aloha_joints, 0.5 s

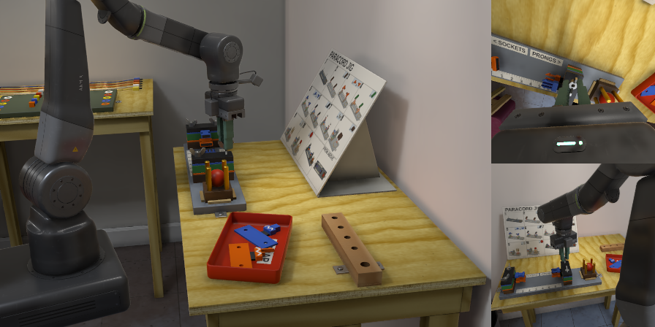R joints -16 19 94 0 67 8, 467 52 931, 0 0 -100, 15 -99 0, 14. Torso joints 338. Base. Camera -15 -1214 1395, 36 86 -36, 92 -40 -2
[-0.286, 0.329, 1.642, -0.001, 1.169, 0.132, 0.13, 0.338, 0.000, 0.000, 0.000]

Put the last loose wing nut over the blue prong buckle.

[-0.287, 0.342, 1.660, -0.001, 1.138, 0.133, 0.00, 0.338, 0.000, 0.000, 0.000]
